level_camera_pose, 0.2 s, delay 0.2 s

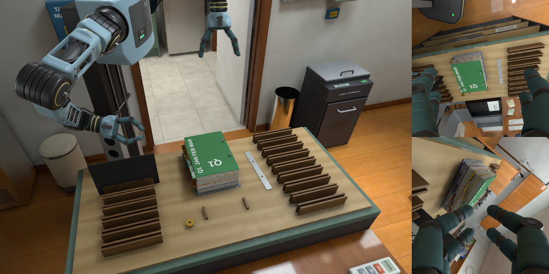R -247 610 744, 96 28 -1, 22 -74 63, 17, tips 19 -17 131, 19 17 131, -19 17 131, -19 -17 131. L 41 396 936, 1 97 -23, 100 0 6, 112, tips 19 66 131, 19 -66 131, -19 -66 131, -19 66 131. Base. Camera 768, -1 65 76, 100 2 0
R438653436596528499522426563017t500500500i500500500m500500500r500500500 L510599484501597477600500506112t500500500i500500500m500500500r500500500 B500500500

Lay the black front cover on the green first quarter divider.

R423649425589544513516444582017i500501500
